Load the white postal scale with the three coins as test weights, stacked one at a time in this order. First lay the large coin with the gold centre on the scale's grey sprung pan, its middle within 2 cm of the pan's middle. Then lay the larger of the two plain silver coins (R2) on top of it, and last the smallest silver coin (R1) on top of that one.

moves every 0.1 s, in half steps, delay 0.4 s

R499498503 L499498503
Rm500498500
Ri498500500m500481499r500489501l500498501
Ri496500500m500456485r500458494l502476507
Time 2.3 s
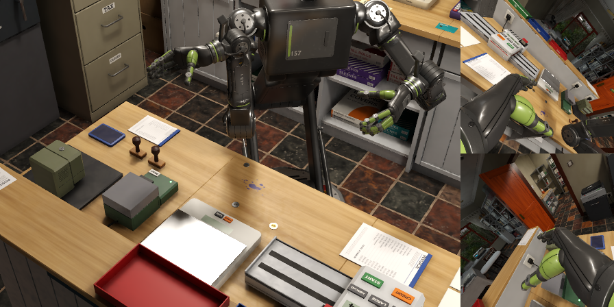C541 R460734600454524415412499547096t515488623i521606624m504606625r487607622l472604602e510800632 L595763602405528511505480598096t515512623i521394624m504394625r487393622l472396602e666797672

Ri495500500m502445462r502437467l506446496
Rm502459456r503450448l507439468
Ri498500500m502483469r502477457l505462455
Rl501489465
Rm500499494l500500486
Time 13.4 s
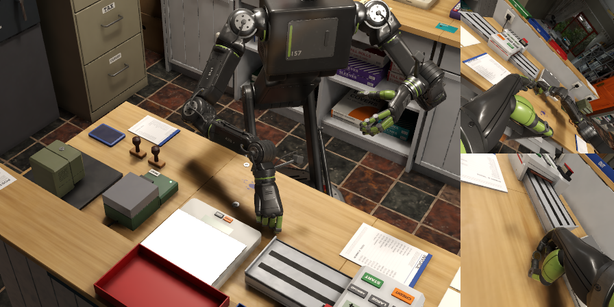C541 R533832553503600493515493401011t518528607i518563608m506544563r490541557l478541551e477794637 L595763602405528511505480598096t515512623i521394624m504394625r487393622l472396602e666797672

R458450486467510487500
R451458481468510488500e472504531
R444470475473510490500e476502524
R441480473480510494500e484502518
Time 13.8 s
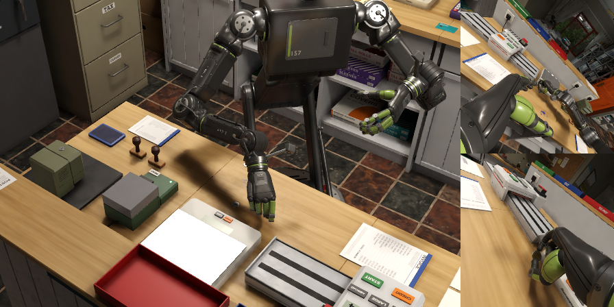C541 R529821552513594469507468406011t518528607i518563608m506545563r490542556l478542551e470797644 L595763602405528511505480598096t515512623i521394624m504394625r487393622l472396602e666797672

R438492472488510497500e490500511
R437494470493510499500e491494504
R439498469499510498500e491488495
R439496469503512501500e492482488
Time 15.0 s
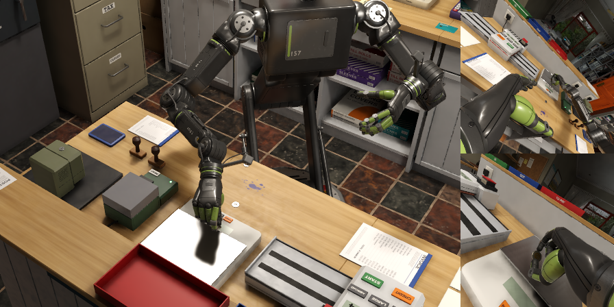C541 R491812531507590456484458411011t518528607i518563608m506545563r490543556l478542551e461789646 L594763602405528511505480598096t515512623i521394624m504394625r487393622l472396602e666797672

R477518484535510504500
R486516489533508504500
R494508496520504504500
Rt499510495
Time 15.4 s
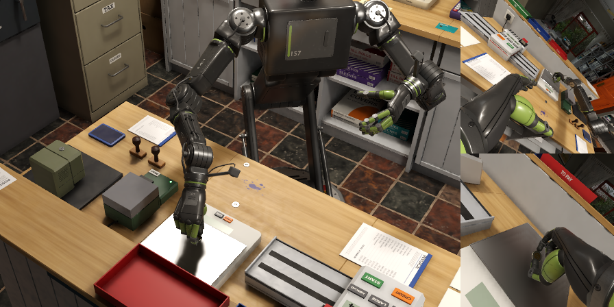C541 R479816525502598481478482404011t518528607i518563608m506545563r490543556l478542551e467780634 L594763602405529511505480598096t515512623i521394624m504394625r487393622l472396602e666797672

R498498505500502500500
hold
R499498503
R496508502
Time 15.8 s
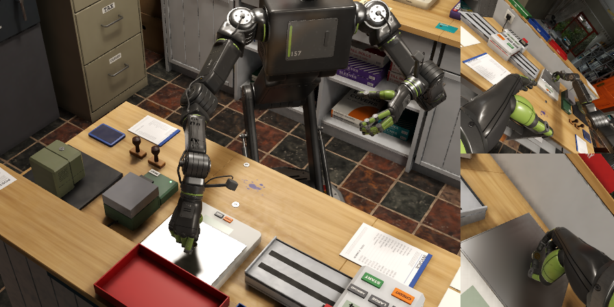C541 R476819523500600500475500403011t518528607i518563608m506545563r490543556l478542551e479772624 L595763602405528511505479598096t515512623i521394624m504394625r487393622l472396602e666797672

R493516503
R494520505
R497520504
R500514504
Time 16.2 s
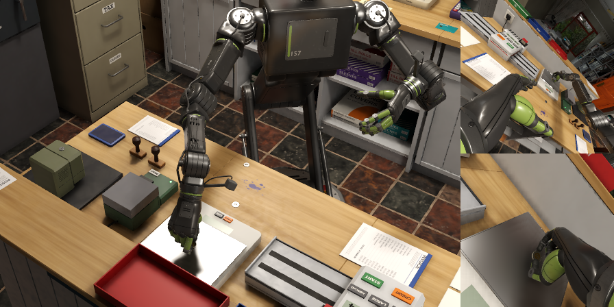C541 R476819524500600500474500403011t518528607i518563608m506545563r490543556l478542551e479772624 L595763602405528511505480598096t515512623i521394624m504394625r487393622l472396602e666797672

R502508504t499507496i501492496
Rt500502499i501497499
Rt500499500i500501500
Rt500496501i500503500
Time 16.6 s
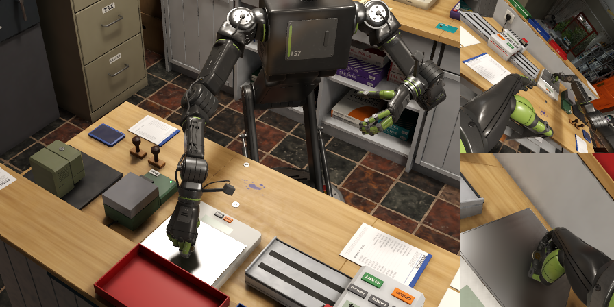C541 R475824524500600500474500403011t518528607i518564608m506545563r490543556l478542551e479774624 L595763602405528511505480598096t515512623i521394624m504394625r487393622l472396602e666797672

Rt499494501i499505501
Ri499505501
hold
Rt500497501i499504501
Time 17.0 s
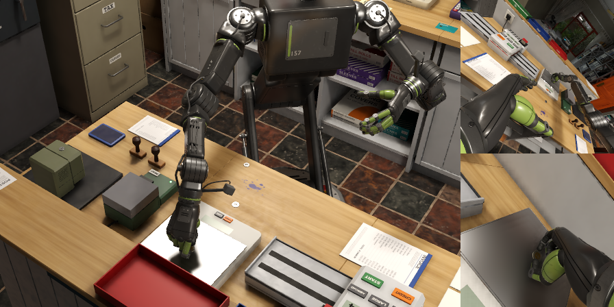C541 R475824524500600499474499404012t518528606i518564607m506545563r490543556l478542551e480774624 L595763602405528511505480598096t515512623i521394624m504394625r487393622l472396602e666797672

Rt501497501
Ri500503502
Rt501496502i500503502
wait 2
R501500506i499503502
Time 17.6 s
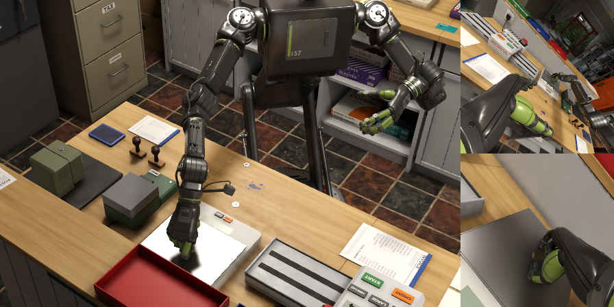C541 R475824524500600499474499403018t517524606i517568607m506545563r490543556l478542551e480774624 L595763602405528511505480598096t515512623i521394624m504394625r487393622l472396602e666797672

R502492508498500501500
R503480512487496500500t499500500i499501501m500499512r500497510l501497509
R505468520473490499500t499504498i500496498m500499511l501497508
R510460531468488497500t499508497i501492496m500499505r500499505l501499504
R518458542465488496500t500503499i500499499m500500503r500500502l500500502e424522569
R526466552464488495500r500500502
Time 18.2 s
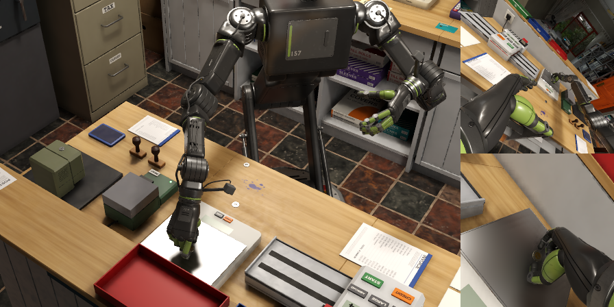C541 R475823524500600499474499403022t518521608i517570609m506545563r490543556l478542551e478774625 L595763602405528511505480598096t515512623i521394624m504394625r487393622l472396602e666797672

R533476562466486494500t500498501r500500502
R538484566470486492500
R538490566472488493500i500501500
R538496566480488494500
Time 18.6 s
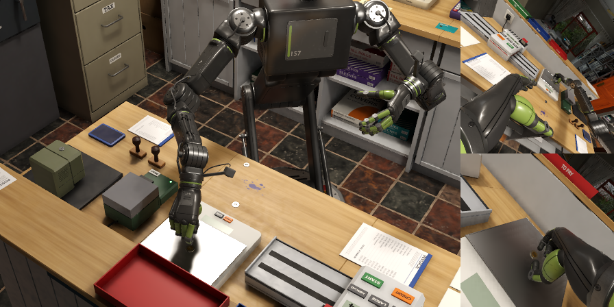C541 R477816529502597477481477404013t517527606i518565606m506543572r490541564l479539558e463781638 L594763602405529511505480598096t515512623i521394624m504394625r487393622l472396602e666797672

R536498567487488495500
R535498565492488497500
R536500563497486499500
R534504559505486502500
